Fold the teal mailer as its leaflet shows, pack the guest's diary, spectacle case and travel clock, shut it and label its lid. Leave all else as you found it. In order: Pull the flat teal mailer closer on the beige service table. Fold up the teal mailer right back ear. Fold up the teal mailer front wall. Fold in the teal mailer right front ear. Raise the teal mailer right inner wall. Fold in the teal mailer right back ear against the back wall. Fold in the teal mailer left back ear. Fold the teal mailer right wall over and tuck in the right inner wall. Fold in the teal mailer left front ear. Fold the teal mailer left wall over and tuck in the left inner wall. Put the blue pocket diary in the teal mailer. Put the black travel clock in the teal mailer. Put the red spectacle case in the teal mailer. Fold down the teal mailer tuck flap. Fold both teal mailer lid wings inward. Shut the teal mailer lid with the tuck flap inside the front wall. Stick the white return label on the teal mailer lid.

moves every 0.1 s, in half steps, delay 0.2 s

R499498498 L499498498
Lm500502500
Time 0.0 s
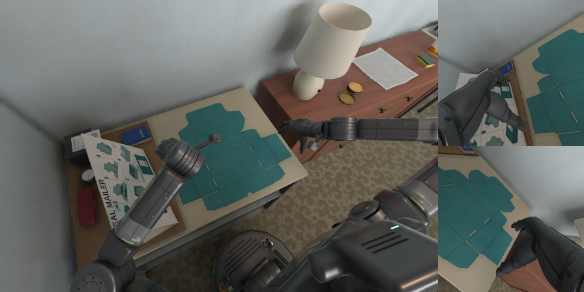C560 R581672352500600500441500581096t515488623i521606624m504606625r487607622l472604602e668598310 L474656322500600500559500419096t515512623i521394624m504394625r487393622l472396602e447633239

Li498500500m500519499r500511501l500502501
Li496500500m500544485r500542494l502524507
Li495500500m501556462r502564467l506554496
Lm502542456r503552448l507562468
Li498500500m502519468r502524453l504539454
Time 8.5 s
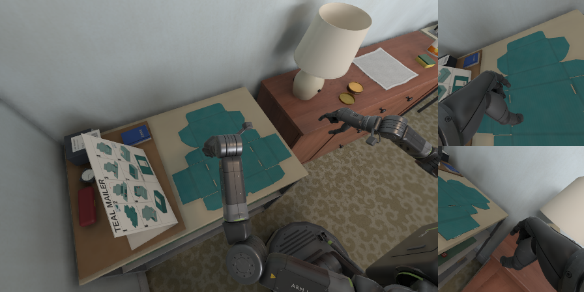C560 R624678377466591523436459565037t515511624i516583625m506544575r490540566l478539560e728678333 L508681340525597498567481428049t515497624i515409625m506457575r490460566l479461560e527654250

R403506517507494506500 L407540488498488494500
R418508516507494506500 L420534489498492494500
R433508516506496504500 L433528490499494496500
R445506514506498504500 L445522492499494498500
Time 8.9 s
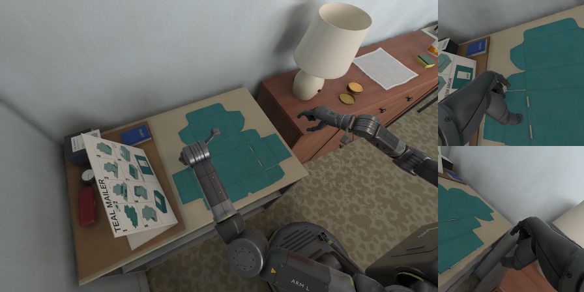C560 R602679381461588526435454560037t515511624i516583625m506544575r490540566l478539560e708681336 L487691337532595498572474436049t515497624i515409625m506457575r490460566l479461560e528652254

R466502507 L468512496500496500500
hold
hold
hold
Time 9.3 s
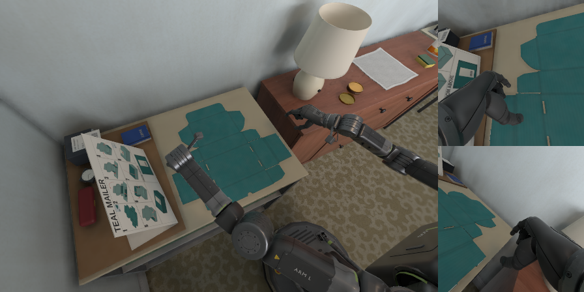C560 R591681383459587528435451557037t515511624i516583625m506544575r490540566l478539560e697682336 L477696336535594498573472438049t515497624i515409625m506457575r490460566l479461560e531646263

hold
hold
R504498500 L506496500
L508494499
L506494498
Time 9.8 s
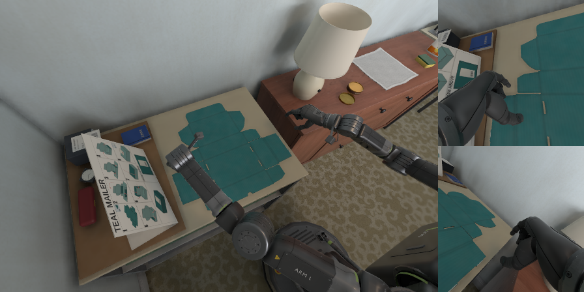C560 R591681383459587529435450557037t515511624i516583625m506544575r490540566l478539560e697682336 L477696336534594499573472438049t515497624i515409625m506457575r490460566l479461560e531646263

hold
hold
L504496499
R499498503
R487500510501498502500
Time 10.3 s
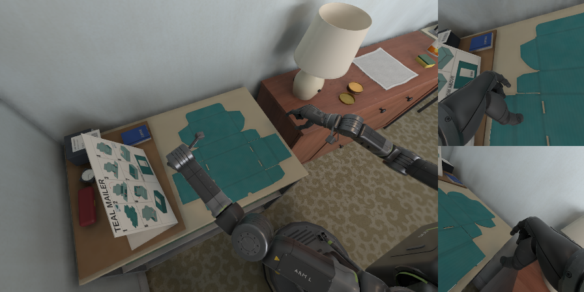C560 R592681383459587528435450557037t515511624i516583625m506544575r490540566l478539560e698682336 L478696336534594499573472438049t515497624i515409625m506457575r490460566l479461560e531646262

R468502517503496503500
R452506526506498504500e448504493
R438512527507498506500e431510483
R428520525507496506500e425506479
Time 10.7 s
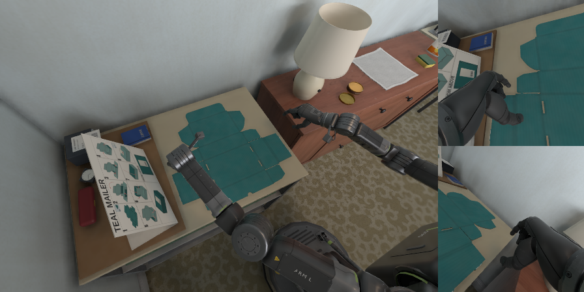C560 R588681386458586529434449556037t515511624i516583625m506544575r490540566l478539560e695681336 L478695336534594499573472438049t515497624i515409625m506457575r490460566l479461560e531646262

R426522519508494503500e422500478
R428526509507494501500e425498474
R435528500507496501500e433496473
R446522494507496501500e445494477
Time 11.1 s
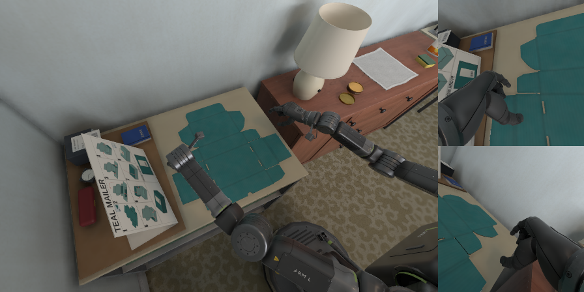C560 R572685391454583531434445552037t515511624i516583625m506544575r490540566l478539560e679682333 L478696336534594499573472438049t515497624i515409625m506457575r490460566l479461560e531647262

R464516491e461496483
R483508494e478498489
Re490498497
hold
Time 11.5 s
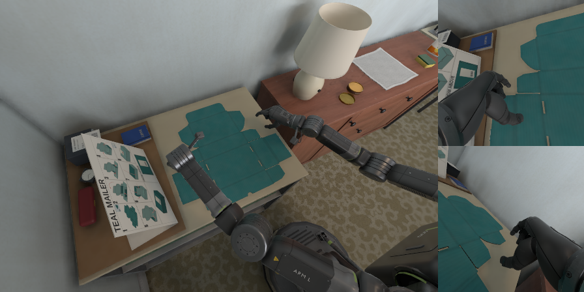C560 R560691391453582533433443547037t515511624i516583625m506544575r490540566l478539560e667681328 L478696336534594499573472438049t515497624i515409625m506457575r490460566l479461560e531647262

hold
hold
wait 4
R502516495 L504524494
R501534493500498500500 L503548490
